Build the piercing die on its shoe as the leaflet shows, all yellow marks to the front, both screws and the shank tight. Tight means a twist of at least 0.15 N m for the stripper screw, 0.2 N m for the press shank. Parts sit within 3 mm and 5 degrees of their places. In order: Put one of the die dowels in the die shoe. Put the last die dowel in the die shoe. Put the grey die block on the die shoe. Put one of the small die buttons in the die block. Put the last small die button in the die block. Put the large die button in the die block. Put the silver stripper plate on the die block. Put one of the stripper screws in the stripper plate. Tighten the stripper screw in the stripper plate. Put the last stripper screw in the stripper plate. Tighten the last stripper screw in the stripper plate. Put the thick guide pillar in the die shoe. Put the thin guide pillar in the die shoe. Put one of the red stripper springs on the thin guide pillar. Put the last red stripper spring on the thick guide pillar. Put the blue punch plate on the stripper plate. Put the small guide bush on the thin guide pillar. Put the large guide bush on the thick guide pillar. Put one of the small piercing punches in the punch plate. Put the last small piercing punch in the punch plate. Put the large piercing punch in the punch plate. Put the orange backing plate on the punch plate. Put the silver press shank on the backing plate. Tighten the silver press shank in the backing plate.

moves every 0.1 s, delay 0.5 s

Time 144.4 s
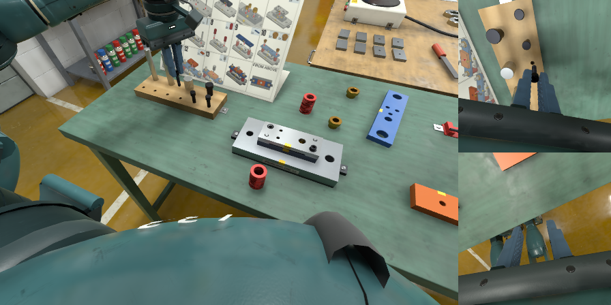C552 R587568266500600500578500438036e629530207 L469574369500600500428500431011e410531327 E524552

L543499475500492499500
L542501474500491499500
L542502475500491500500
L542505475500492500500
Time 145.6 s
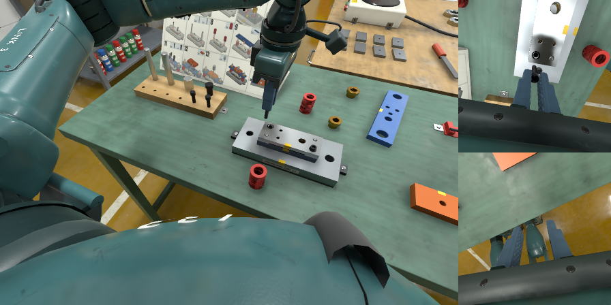C552 R587568267500600500578500438036e629530207 L521575337500600500457500410011e447528337 E524552

L500501501
L500503502
L500505501
L500505500
L500505500
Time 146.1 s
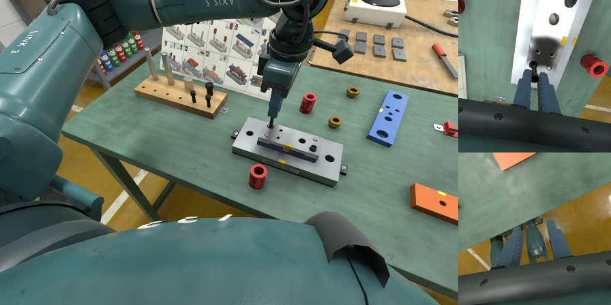C552 R587568267500600500578500438036e629530207 L523577336500600500458500409011e448529337 E524552

L500506500
L500506500
L500505500
L500505500
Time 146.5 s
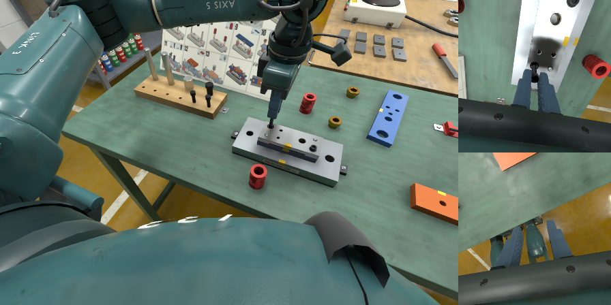C552 R587568266500600500578500438036e629530207 L523579337500600500458500409011e448529337 E524552

L500505500
L500505500
L500505500
L500506500
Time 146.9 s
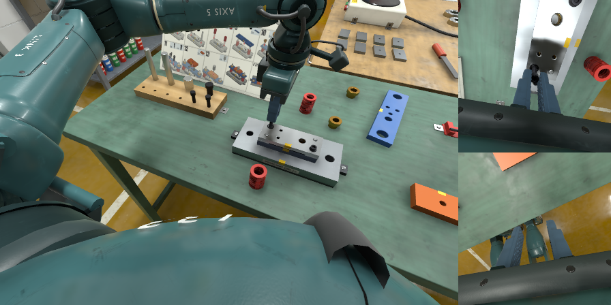C552 R587568266500600500578500438036e629530207 L523581337500600500458500409011e448531337 E524552

L500506500
L500505500
L500505500
hold
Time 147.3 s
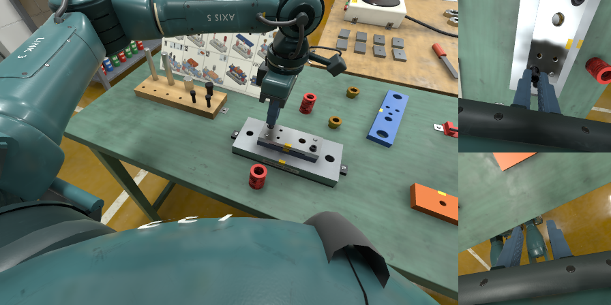C552 R587568266500600500578500438036e629530207 L523584337500600500458500409011e448532337 E524552

hold
hold
L500500499500513500500
L500500499500528500500
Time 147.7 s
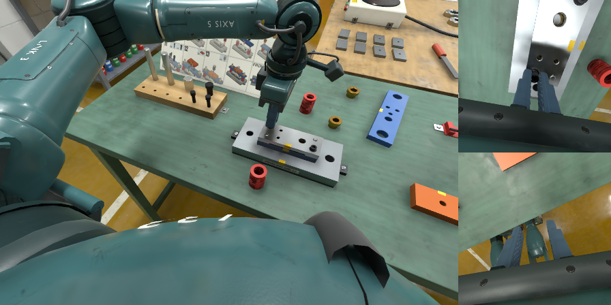C552 R587568266500600500578500438036e629530207 L523586337500600500458500409011e448533337 E524552

L500500499499542500500
L500500499499552501500e500499500
L500500499500556501500
L500500499500556501500
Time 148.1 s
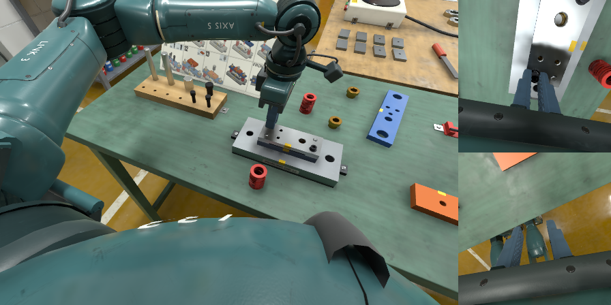C552 R587568266500600500578500438036e629530207 L523586337500600500451500413011e448533337 E524552

L500500499499556501500
L500500499499556501500
L500500499499556501500
L500500499499556501500
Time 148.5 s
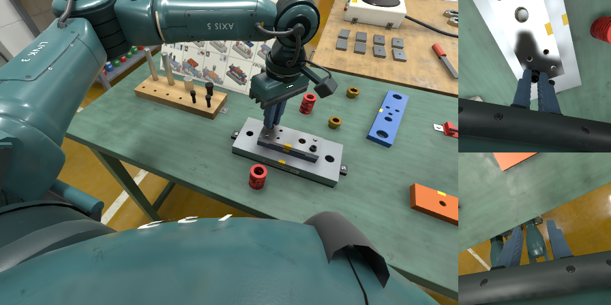C552 R587568267500600500578500438036e629530207 L523587337500600500405500467011e448533337 E524552

L500500499500557501500
L500500499500557501500
L500500499499556501500
L500500499499556501500
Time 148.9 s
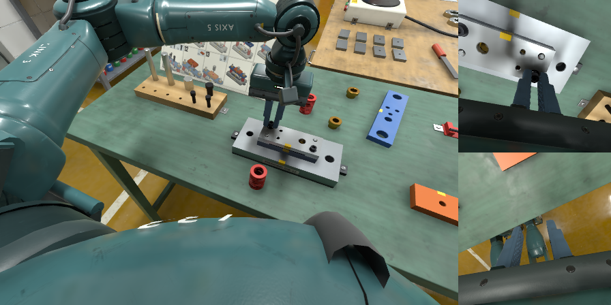C552 R587568266500600500578500438036e629530207 L523587337500600500413500550011e448534337 E524552

L500500499500557501500e500499500
L500500499499557501500
L500500499499556501500
L500500499499556501500
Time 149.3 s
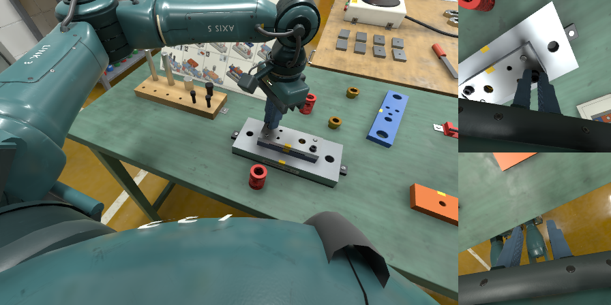C552 R587568266500600500578500438036e629530207 L522587337499600500481500598011e448535337 E524552

L501500499499556501500
L501500499499556501500
L501500499499557501500
L500500499499556501500
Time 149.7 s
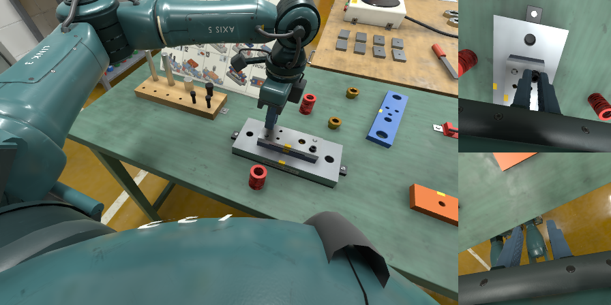C552 R587568266500600500578500438036e629531206 L522587337499600501562500578011e448535337 E524552

L501500499499556501500
L501500499500556501500
L501500499500557501500
L501500499500555501500
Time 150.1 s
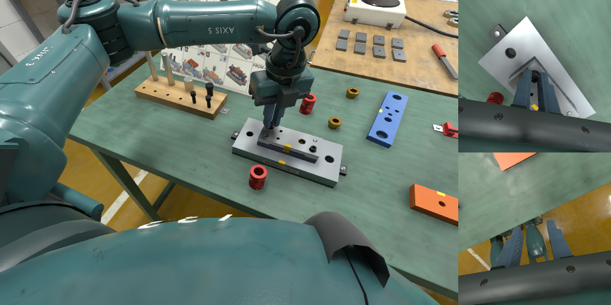C552 R587568266500600500578500438036e629531206 L523587337500600501600500504011e448536337 E524552

L500500499500545501500
L500500499500533501500
L500500499500519501500
hold
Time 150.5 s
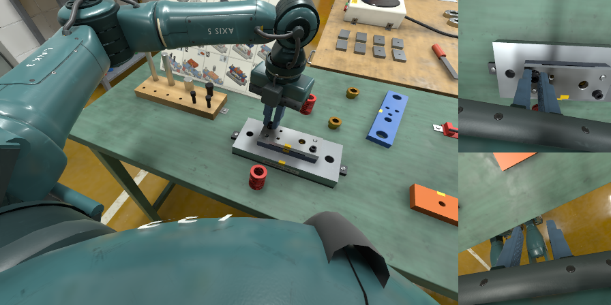C552 R587568266500600500578500438036e629531206 L523587337500600501568500427011e448536337 E524552

L500500499500501500500
hold
L500500499500500500512
hold
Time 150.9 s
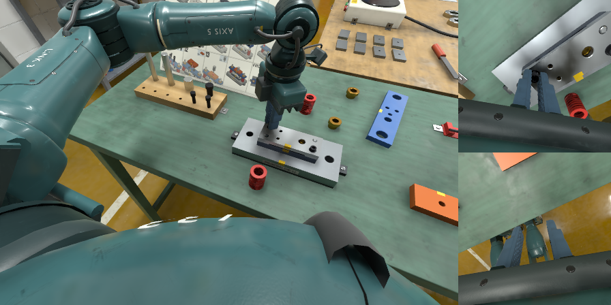C552 R587568266500600500578500438036e629531206 L523587337500600501523501403011e448536337 E524552

hold
L500500500500499500500
L500500500500497500500
Re500501500 L500500500500486500500e500496500
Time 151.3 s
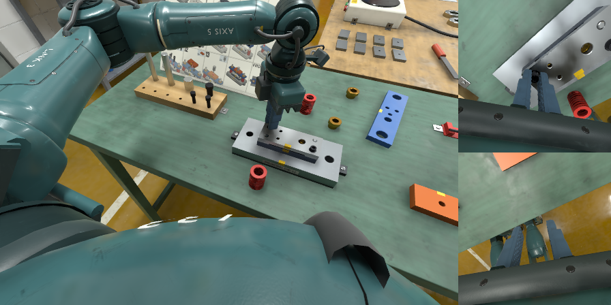C552 R587568266500600500578500438036e629531206 L523587337500600501522501402012e448537337 E524552

L500500500500473500500
L500499501500459499500
L500498501500448499500
L500499500500444499500
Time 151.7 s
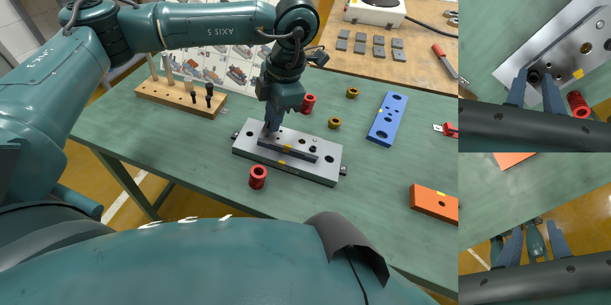C552 R587568267500600500578500438036e629531207 L523587337500600501523500403023e448537337 E524552

L500499499500443499500
L500499500500443499500
L500499500500444499500
L500499500500443499500e500496500
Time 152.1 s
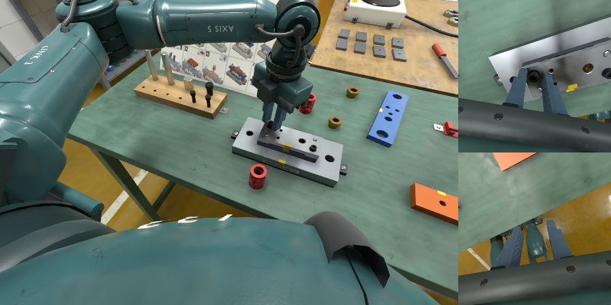C552 R587568266500600500578500438036e629530207 L523586337500600501573500432023e448535337 E524552

L499499500500443500500
L499499500501443500500
L500500500501443499500
L500500500500444499500
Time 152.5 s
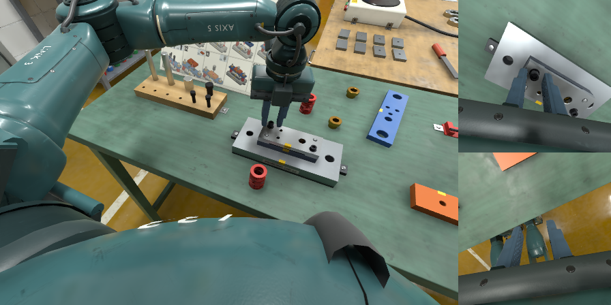C552 R587568267500600500578500438036e629530207 L523586337500600500599500512023e448535337 E524552

L500500500500443499500
L500500500500443499500e500497500
Re500503501 L500500500501443499500
L500500500501443499500e500498500
